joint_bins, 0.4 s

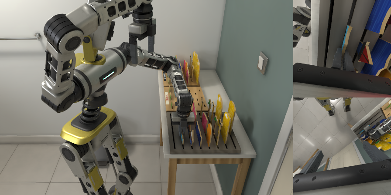R joints 155 11 -102 84 -28 100 -109, 279 1 558, 0 0 -100, 0 100 0, 110. L joints 46 55 -72 111 61 -81 -8, 369 235 45, 0 0 -100, 88 47 0, 6. Torso joints 459. Base. Camera 711 -759 927, -41 74 -54, 88 48 -1

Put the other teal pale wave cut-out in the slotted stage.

128 128 128 128 128 128 128 255 135 145 138 147 143 117 126 0 128 128 128 128
